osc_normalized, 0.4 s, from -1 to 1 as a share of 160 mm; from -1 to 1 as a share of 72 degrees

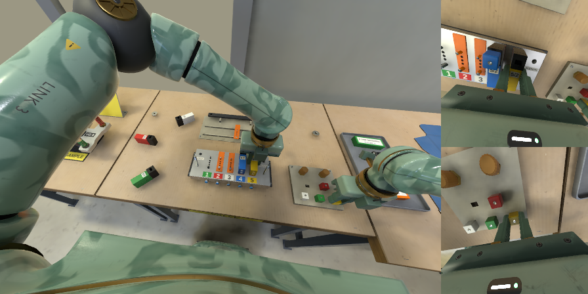R 329 -332 32, 0 0 -100, 0 -100 0, 19. L 416 -71 65, 0 1 -100, -1 -100 -1, 21. Base. Camera 156 9 497, 57 7 -82, 13 -99 0

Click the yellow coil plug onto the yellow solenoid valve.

[0.000, 0.000, 0.000, 0.000, 0.000, 0.000, 1.00, -0.001, -0.001, 0.012, 0.000, 0.000, 0.000, 0.34, 0.000, 0.000, 0.000]
